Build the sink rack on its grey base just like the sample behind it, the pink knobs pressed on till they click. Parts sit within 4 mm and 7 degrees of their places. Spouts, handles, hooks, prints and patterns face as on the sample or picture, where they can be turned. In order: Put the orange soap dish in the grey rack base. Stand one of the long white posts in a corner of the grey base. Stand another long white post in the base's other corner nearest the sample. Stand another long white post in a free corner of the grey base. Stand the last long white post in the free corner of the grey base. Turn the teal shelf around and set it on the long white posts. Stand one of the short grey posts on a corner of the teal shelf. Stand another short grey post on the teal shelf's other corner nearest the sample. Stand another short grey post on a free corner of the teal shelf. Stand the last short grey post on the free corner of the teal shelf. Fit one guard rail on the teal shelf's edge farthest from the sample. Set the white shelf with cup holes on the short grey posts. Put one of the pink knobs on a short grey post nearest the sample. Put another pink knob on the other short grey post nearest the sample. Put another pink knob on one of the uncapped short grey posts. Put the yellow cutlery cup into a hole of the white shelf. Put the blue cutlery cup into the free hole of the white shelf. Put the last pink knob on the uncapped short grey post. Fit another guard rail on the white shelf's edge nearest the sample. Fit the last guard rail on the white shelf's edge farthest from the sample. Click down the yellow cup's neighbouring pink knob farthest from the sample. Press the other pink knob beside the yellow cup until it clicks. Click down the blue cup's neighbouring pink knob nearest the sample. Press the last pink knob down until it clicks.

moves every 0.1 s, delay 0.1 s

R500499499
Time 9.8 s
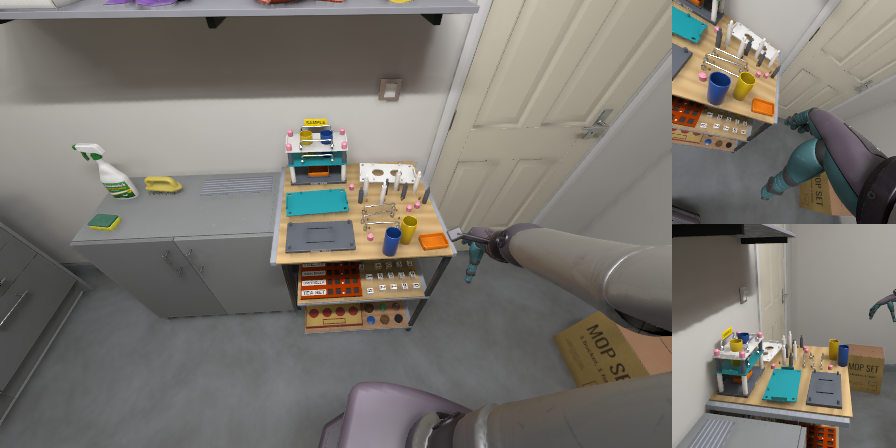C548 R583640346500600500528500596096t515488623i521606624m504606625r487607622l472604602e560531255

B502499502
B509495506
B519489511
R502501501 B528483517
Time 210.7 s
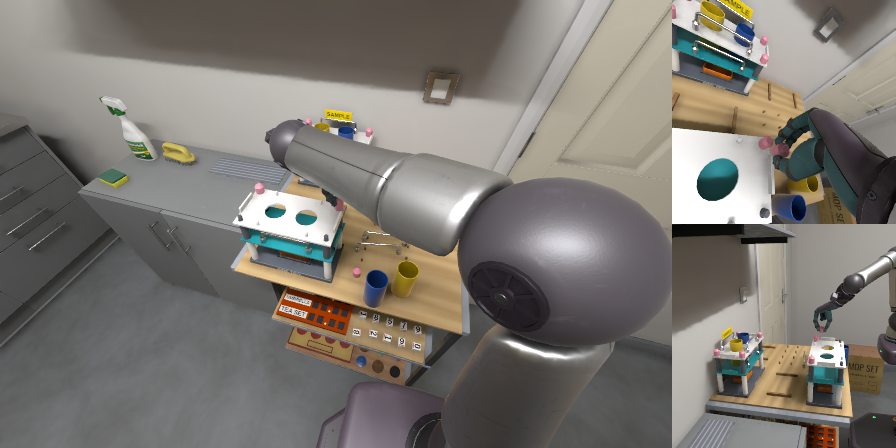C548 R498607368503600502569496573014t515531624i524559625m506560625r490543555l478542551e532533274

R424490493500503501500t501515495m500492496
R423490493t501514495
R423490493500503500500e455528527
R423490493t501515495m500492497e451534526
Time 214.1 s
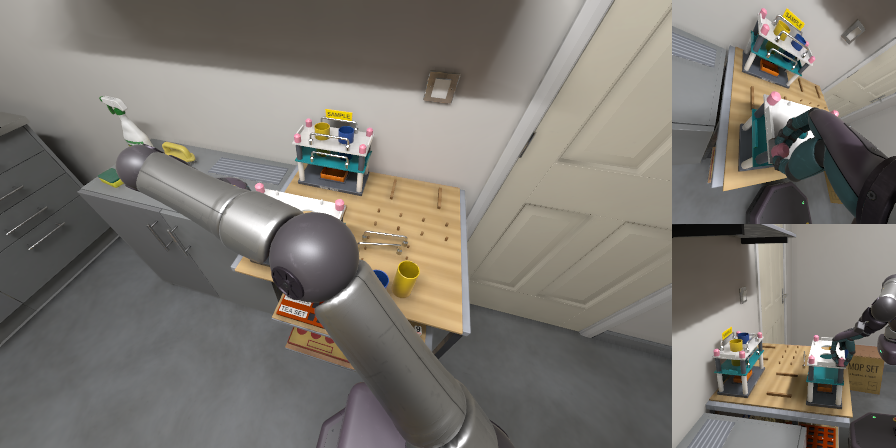C549 R440617359503600501572497569015t515530624i524559625m506561625r490543556l478542551e495561288

Rt500497500i500503500m500503500
R501498499t500495500i500505500m500505500
R501496499t500484500i501520500m500519500r500498504l500498504
R501490499t500474501i499532500m500529500l500499503
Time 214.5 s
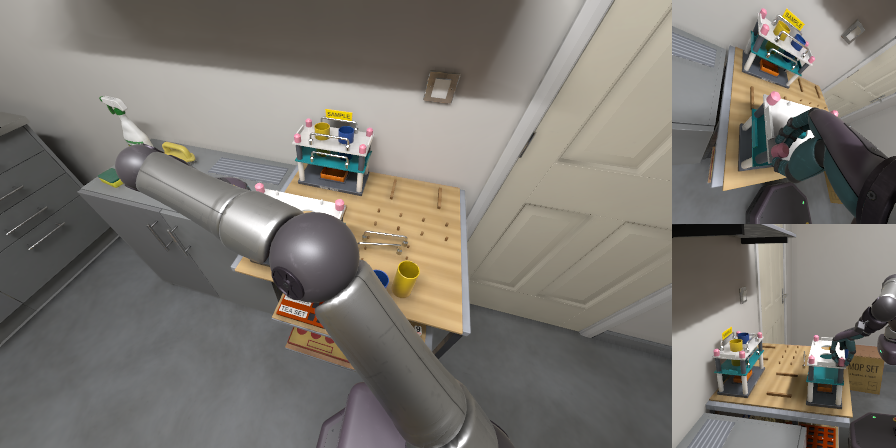C549 R440617358503600501572497569022t515527624i524563625m506564625r490543556l478542551e495561288

R503483498t500468500i499535500m500532500r500498506l501498505
R514475495500501500500t500476499i499521500m500525500l501500503
R529472492500503500500r500500504l500500503
R547477488500508500500i500503499r500500502l500500502
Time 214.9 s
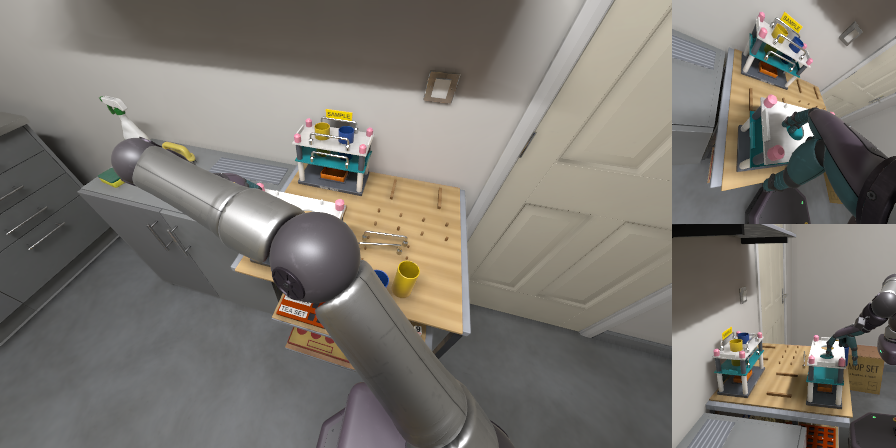C549 R441613358503600501573497569093t515493624i524602625m506600626r490541562l478540556e496560287

R560486485500512500500r500500502
R567495482500516500500r500500502l500500501e542465485
R570501482500519500500l501500501
R572504481500520500500r500499501
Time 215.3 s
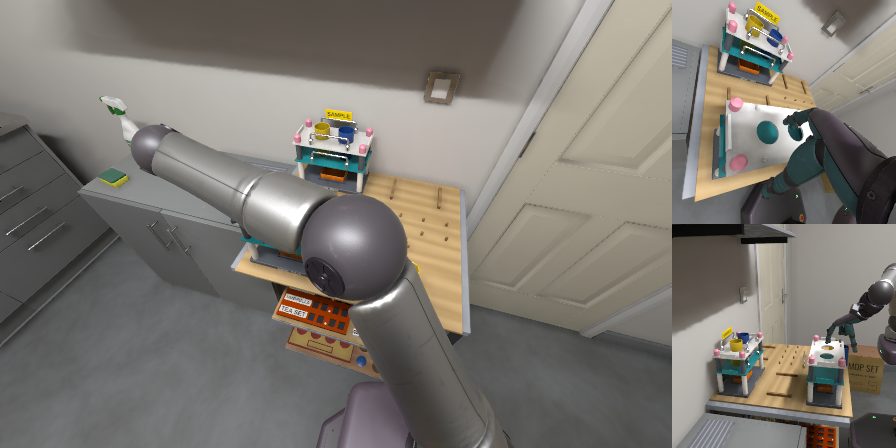C548 R457607361503600501580497560096t515489623i524605625m506606626r490541565l478540558e506548288

R572505481500521500500
R572505481500521500500l500499501
R572505481500521500500
R572505481500521500500
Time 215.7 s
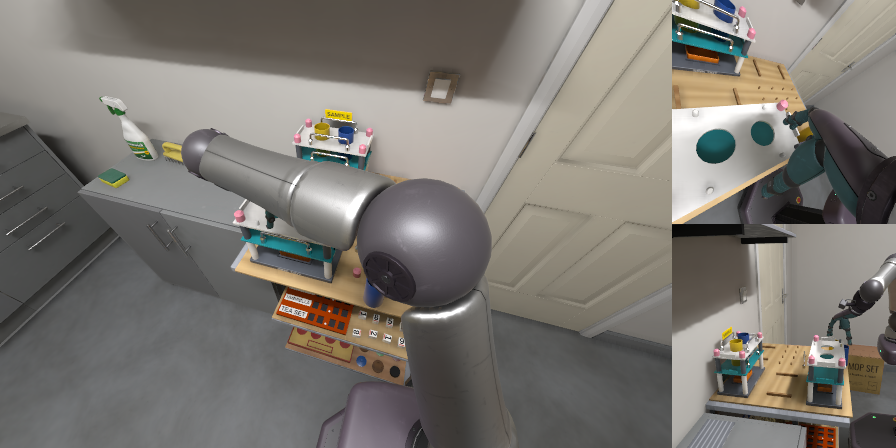C548 R478609355502600501591497541096t515489623i524605624m506606626r490540566l479540559e518540282

R572505481500521500500
R572505481499521500500
R572505481499521500500
R572505481500521500500
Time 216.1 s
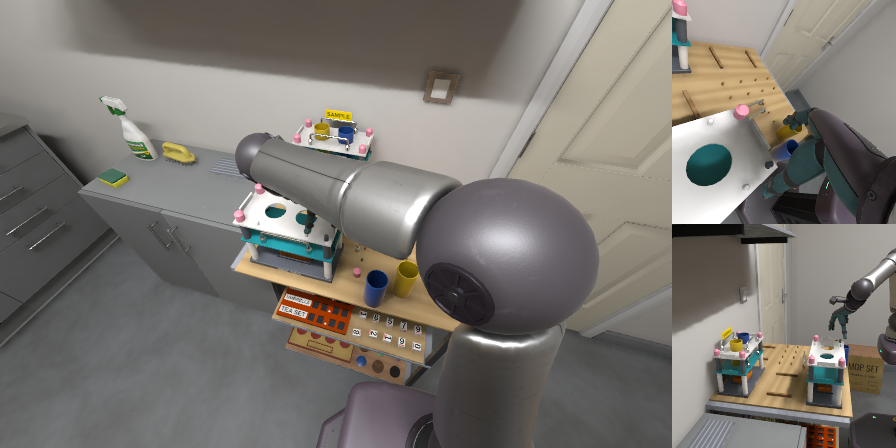C548 R501611350502600501598498520096t515489623i524605624m506606626r490540566l478539559e527534276

R571505481500521500500
R571508481500520500500
R570512482500520500500
R565522483500520500500
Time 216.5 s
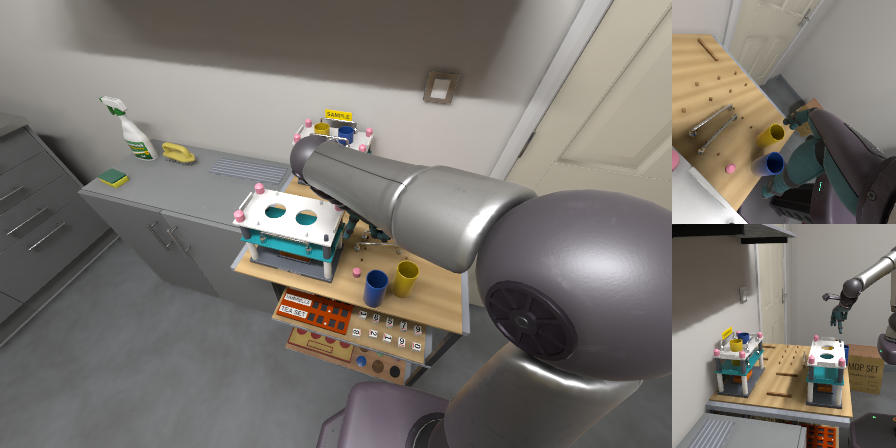C548 R523613344502600500600498497096t515489623i524605624m506606626r490540566l478539559e534531269

R557533485500519500500
R542545489500516500500
R526550492500511500500
R513544495500507500500
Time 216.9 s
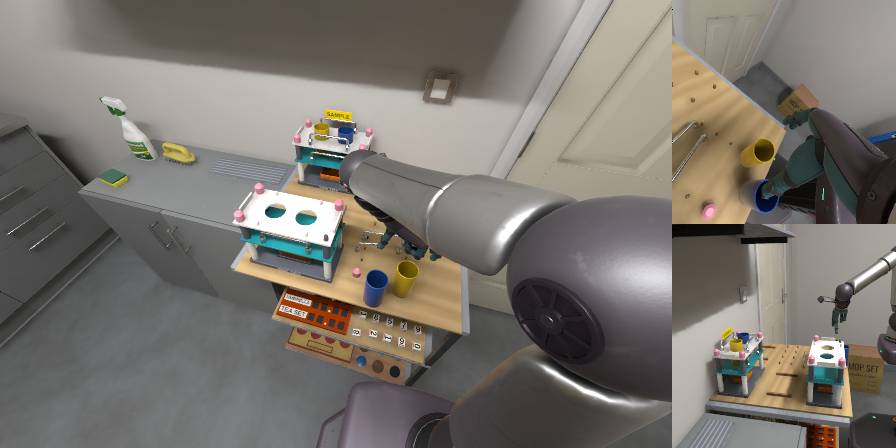C548 R541622340501600500597499477096t515489623i524605624m506606626r490540566l478539559e536531268

R506532497
R502520498
R501512498
hold
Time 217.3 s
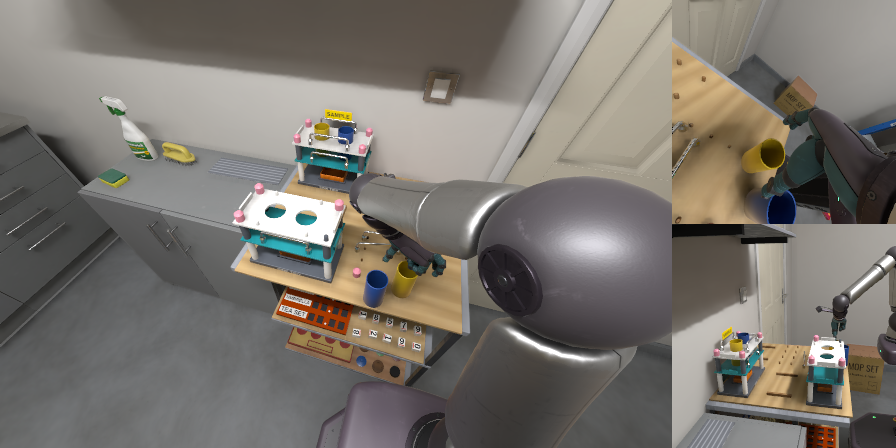C548 R544634339501600499596498471096t515489623i524605624m506606626r490540566l478539559e535533274

hold
hold
hold
R500508500t500515501i500485501m500489500
R500515501
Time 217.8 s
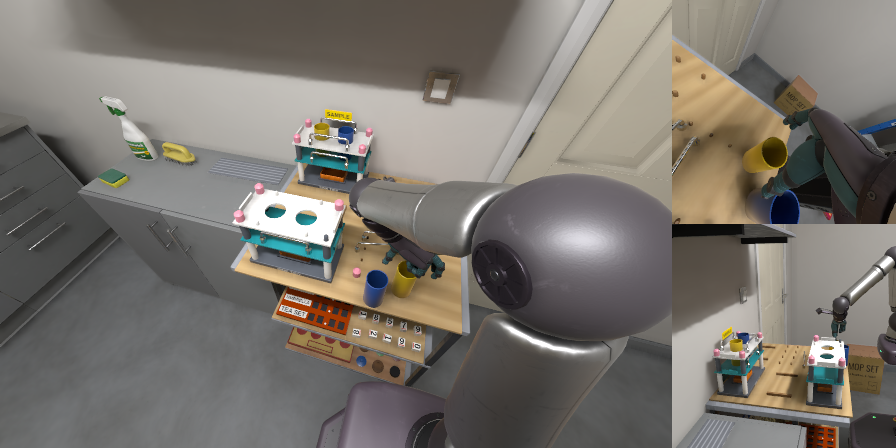C548 R544635339501600499596498471096t515489623i524605624m506606626r490540566l478539559e534533275

R501520501t500513500i500488500m500489499
R501519500t500511500i500489500m500489500
R501513499t500507500i500489500m500488500
Rt500507500i500496500m500488500
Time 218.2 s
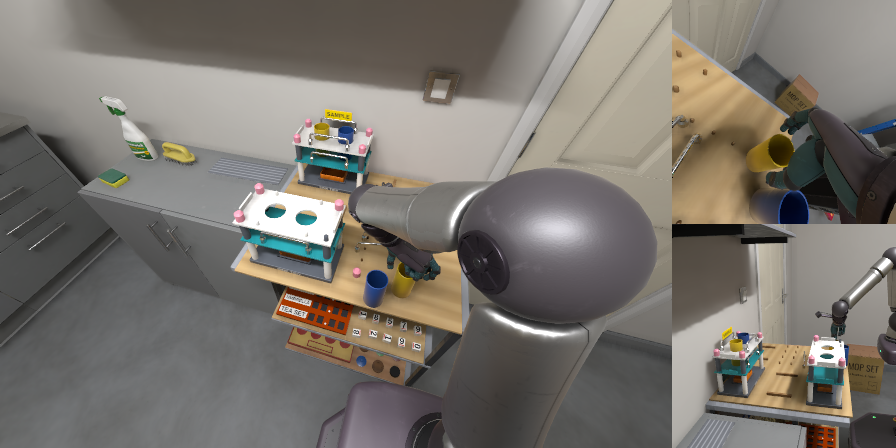C548 R544640339502600499596498471067t515507624i524587626m506591625r490540566l478539559e533534278

Rt500504500i500497500m500495500
Rt500503500m500496500
Rt500503500i500497500
R501498499t501514498i499492499m500492498r500501498l500501498
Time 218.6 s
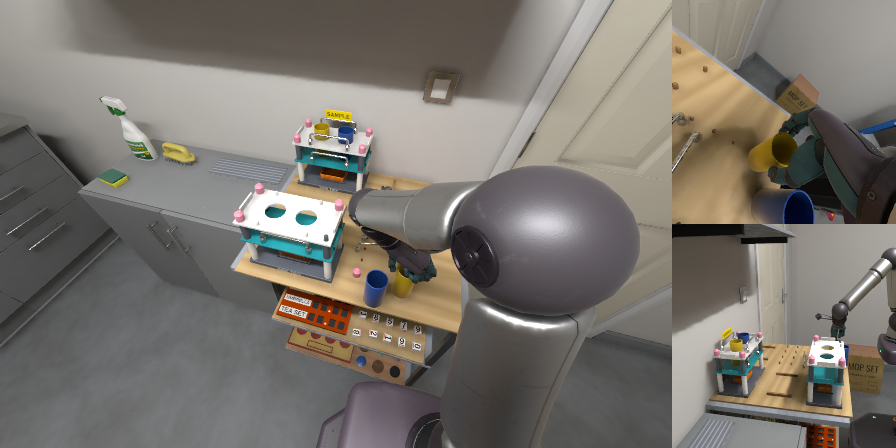C548 R544642339502600499596498471051t515514624i524579626m506580625r490540566l478539559e533535279

R501493499t500503500i500498500m500498500r500501500l501500500
R501485499t500507499i500496499m500496499r500500498l501500498
R501472499500499499500r500500497l501500497
R501459499500498499500
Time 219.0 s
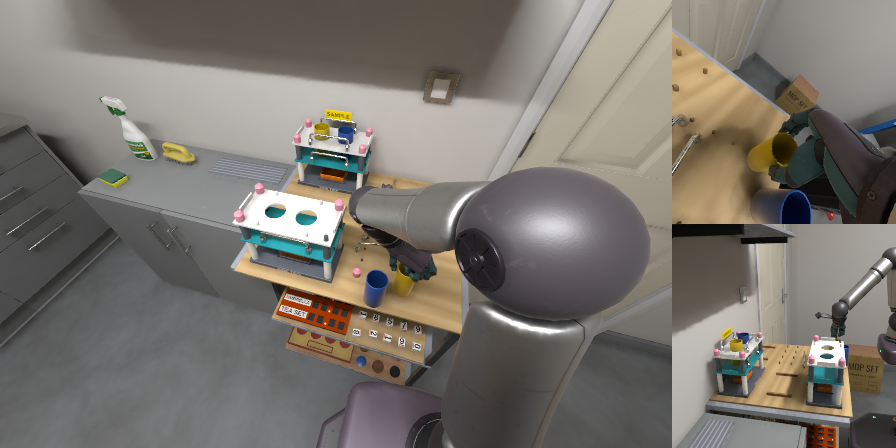C548 R544640339502600500596498471048t515515624i524578625m506578625r490540564l479539558e533534278

R500446499500495500500t501505500m500497500r500500497l500500498
R500436499500491500500t501504500i500498500r500501498l500501498
R500430498500487500500t500503500m500498500l500501499
R500427499500484500500t500503500i500499501m500499500r500501500l500500501
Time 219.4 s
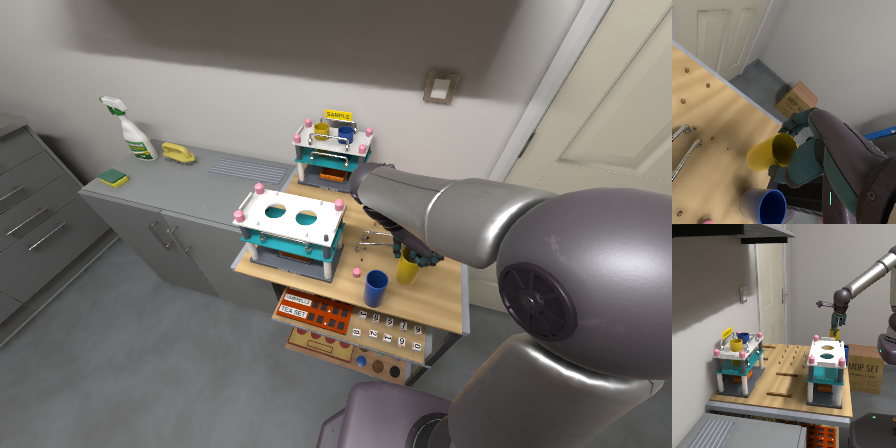C548 R544624339502600500597498477048t515515624i524577625m506578625r490541561l479540554e536531270

R497427500500482500500t500502500r500500501
R491429502500481500500i499499500r500500502l500499502
R477438508500481500500
R462450514500481500500r500500502l500500502
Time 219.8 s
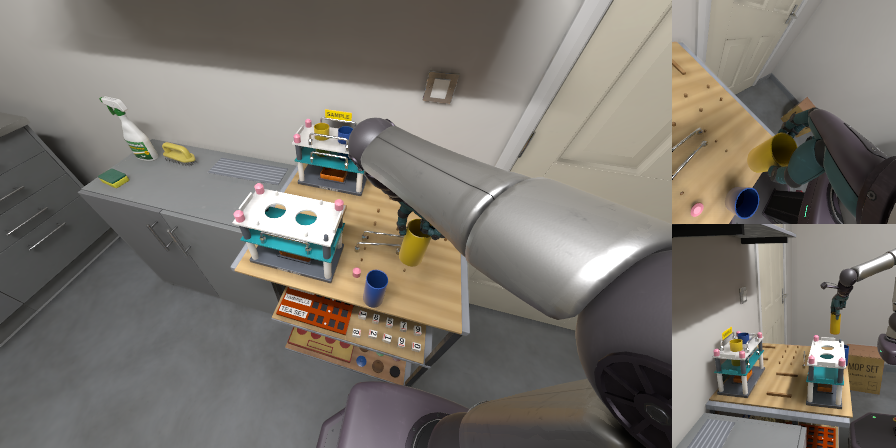C548 R542601340502600500600498496049t515514625i524578626m506578626r490541562l478539556e541529258

R448466519500481500500t500502500i500499500
R439479523500481500500
R435488524500481500500r500499501
R433493525500480500500
